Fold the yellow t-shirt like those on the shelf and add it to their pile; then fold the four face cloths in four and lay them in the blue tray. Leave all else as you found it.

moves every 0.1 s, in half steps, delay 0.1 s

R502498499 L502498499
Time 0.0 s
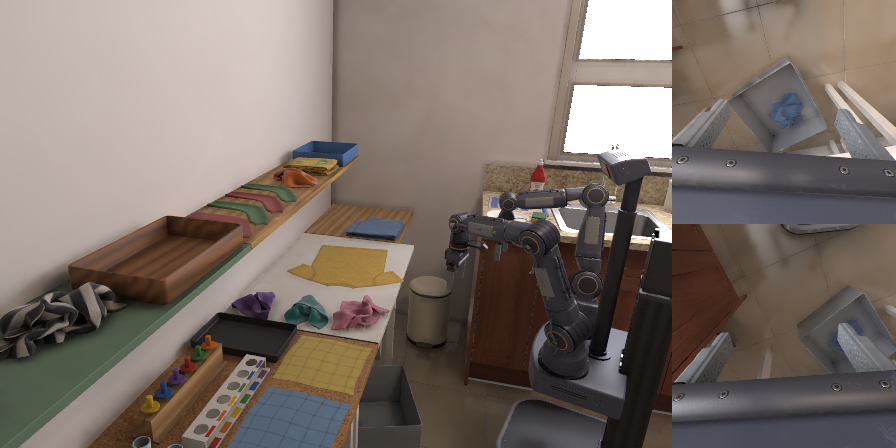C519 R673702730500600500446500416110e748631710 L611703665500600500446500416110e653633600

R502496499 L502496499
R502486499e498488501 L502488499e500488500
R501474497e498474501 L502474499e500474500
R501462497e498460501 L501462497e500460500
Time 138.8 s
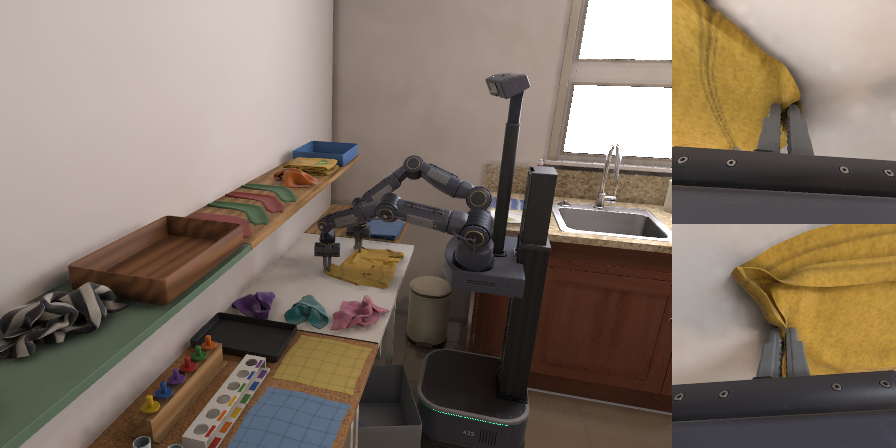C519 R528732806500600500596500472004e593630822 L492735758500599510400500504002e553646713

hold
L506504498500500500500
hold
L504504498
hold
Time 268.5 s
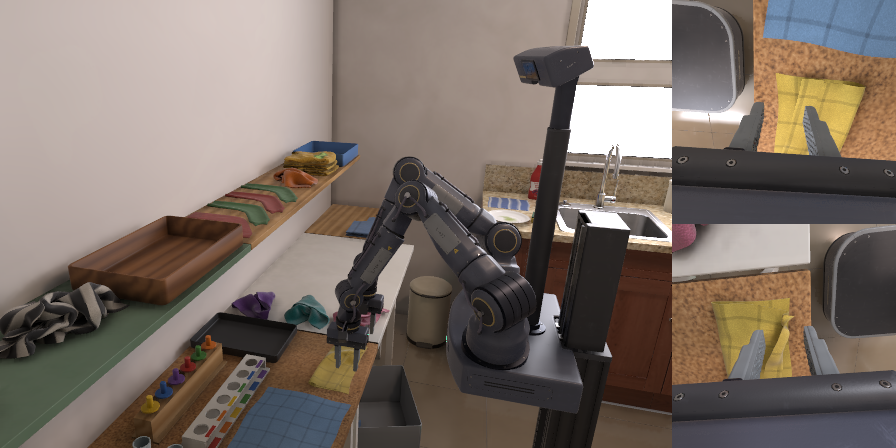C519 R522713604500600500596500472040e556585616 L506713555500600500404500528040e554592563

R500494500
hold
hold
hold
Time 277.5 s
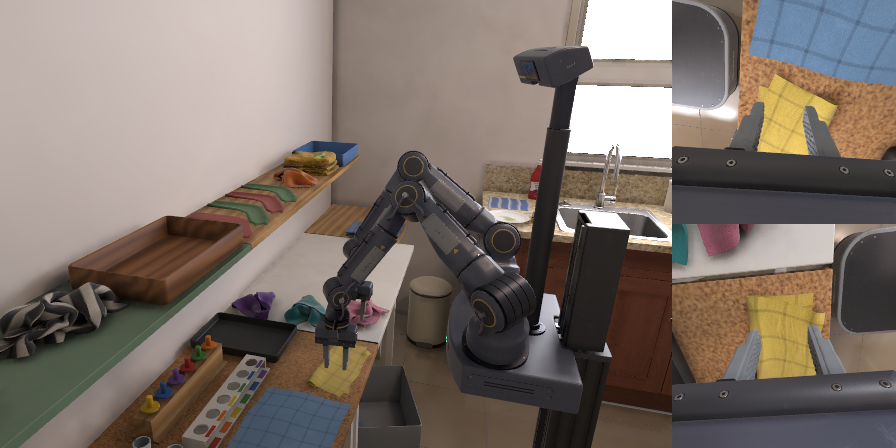C519 R515708607499600500596501472048e558585621 L501713549500600500402500519040e549594560

R510544478502492499500 L501534508500496500500
R514570466502486499481e459544465 L500554515500494500487
R514574461500486500500e459548461 L500558515500494500500
R515572463500486500472 L498556516500494500493
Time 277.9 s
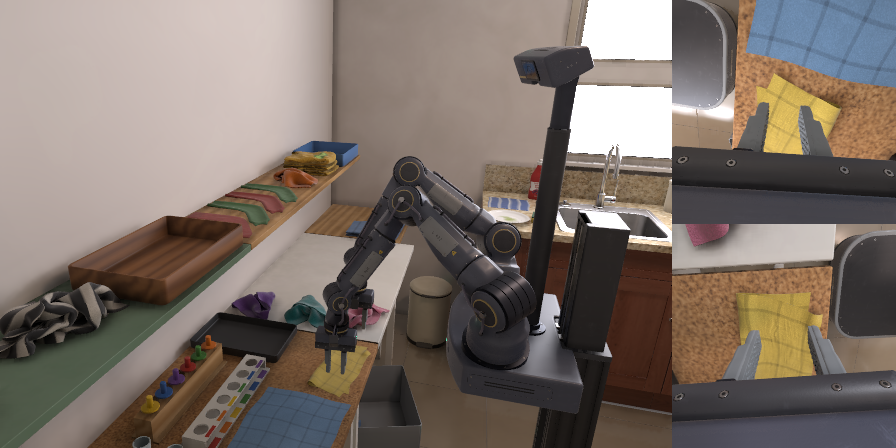C519 R517720602500600500598500480034e551592615 L500722551500600500401500516027e546601562

R515574463500486500500 L501558517500494500500
R512562471500488500500 L501550513501494502500
R506538484 L501532506e492530508
R502522495 L501520502
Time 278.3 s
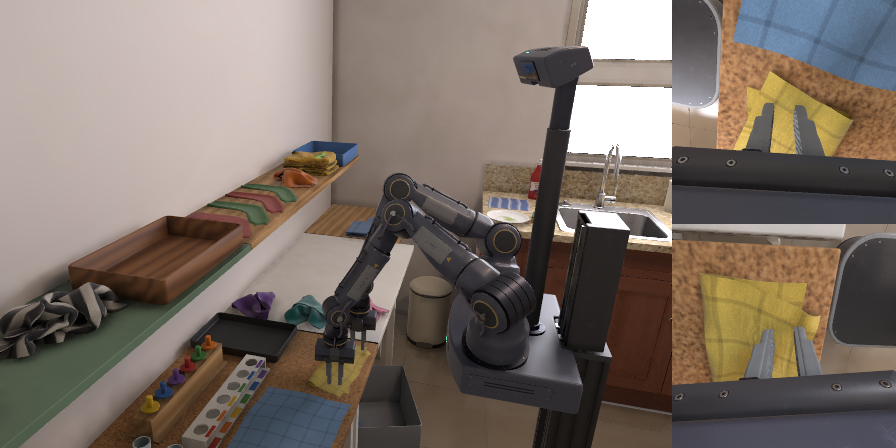C519 R519732596501600500599500487020e546601609 L500732554500600500401500512020e543609564

R502516499 L502516499
R500512504501502502500 L504512500500502500500
R498506512501506502500 L509506505500506500500
R498500516500510500500 L513502510500510500500
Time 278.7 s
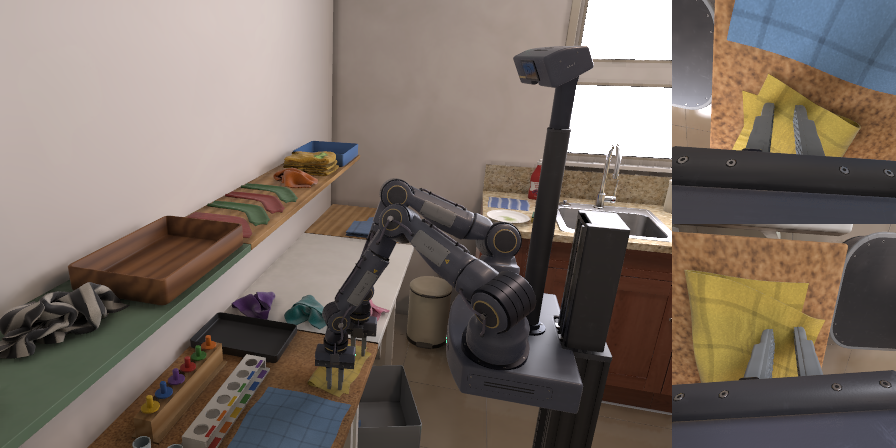C519 R519735597500600500599500486020e545603609 L500735554499600500401499514020e543611565

R498500520500512500500 L515502511502512499500
R498500520500510500500 L517502510502512499500
R498500520500510500500 L517502510500512500500
R498500520500510500500 L518502512499512498500
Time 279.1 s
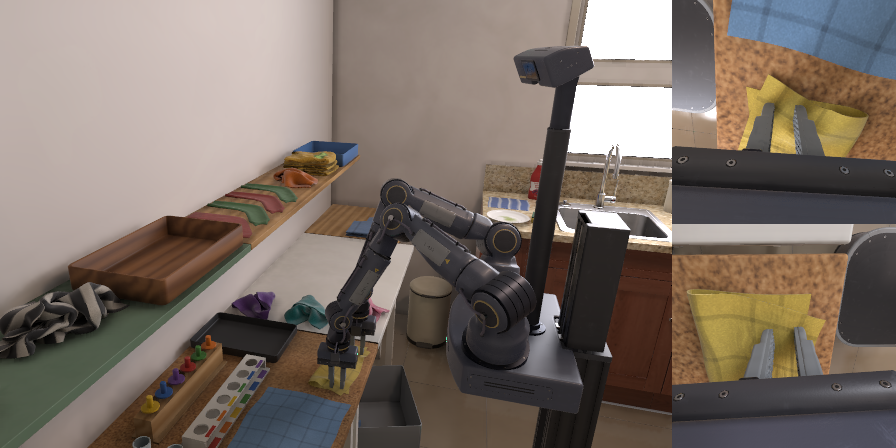C519 R518735601500600500598500478020e545603612 L503735556499600500402499522020e544609565

R497500519500512500500 L517502510499512498500
R496490517500510500500 L515492509
R499470509 L510472504502504499500
R499450503501500502509 L501450502500502500509e520468500
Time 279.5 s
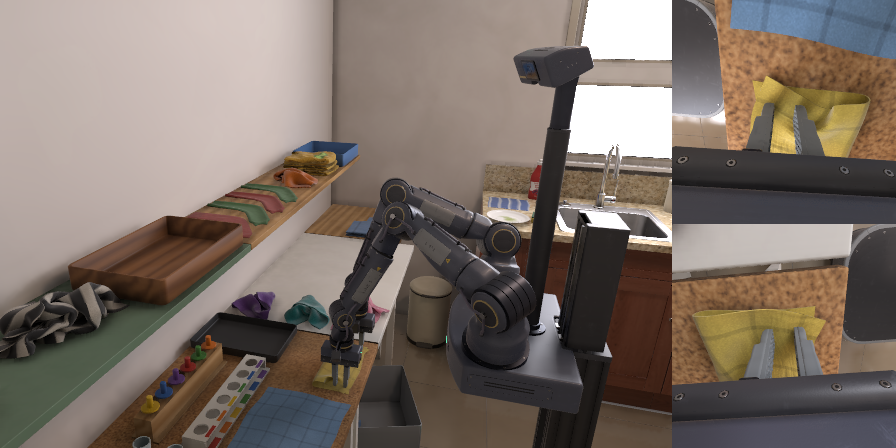C519 R517734604500600500596500472020e546602615 L505734558500600500404500527020e546607565

R494434502 L490434498e524462501
R489430505500500500519 L487430499500500500519e526462500
R488428507 L482428499e522462495
R490430507500500500528 L483430501500500500513
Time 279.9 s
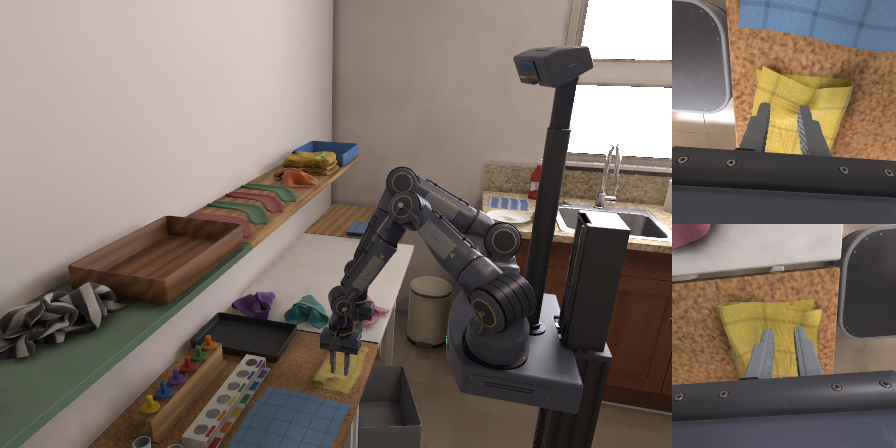C519 R516721605500600500596500472022e552592618 L503721558500600500404500528039e551599565

R490426507 L482426499
R493442503 L487440499
R496470502 L495470498
hold
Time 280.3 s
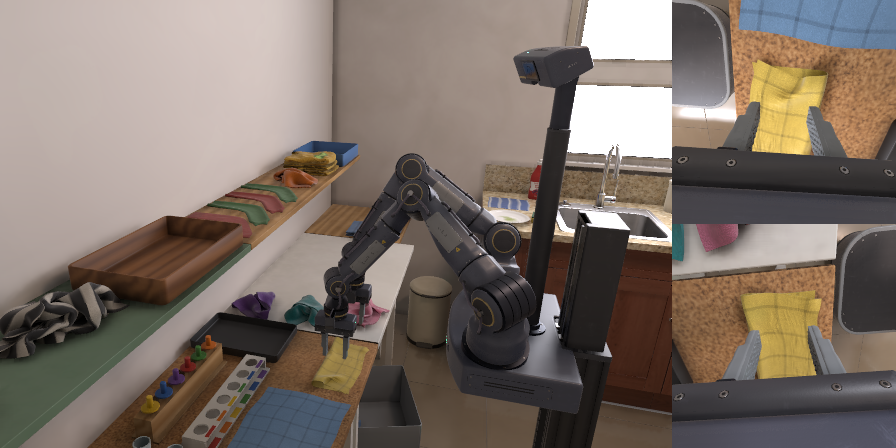C519 R514708606500600500596500472048e557585620 L499708558500600500404500528048e554593563

hold
hold
R499504492500514500500 L499494492
R496508484500530500500 L496490484
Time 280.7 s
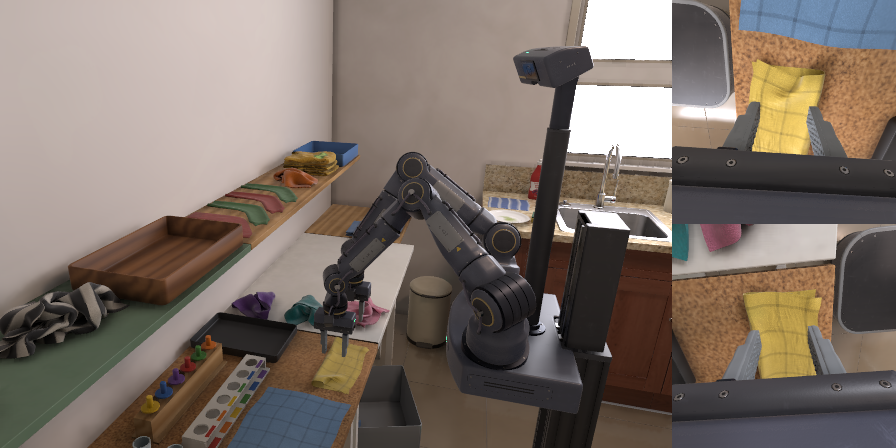C519 R513708606500600500595500469048e557585619 L499708558500600500404500528048e554593563

R493510479500536500500 L493488479
R493510479500536500503 L494490481
R491510480500536500500 L494490481e493498494
R494512481500538500500 L494488481e494500496
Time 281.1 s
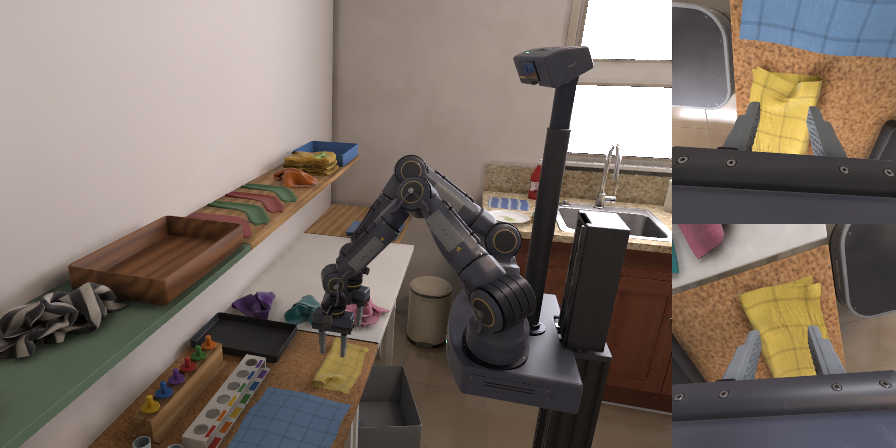C519 R511711602500600500584500446049e554587614 L498706554500600500404500528048e553591561

R493512479500538500500 L494488481
R493510479500536500500 L495488483
R493510479500536500500 L494490481
R494510481500536500500 L494490481
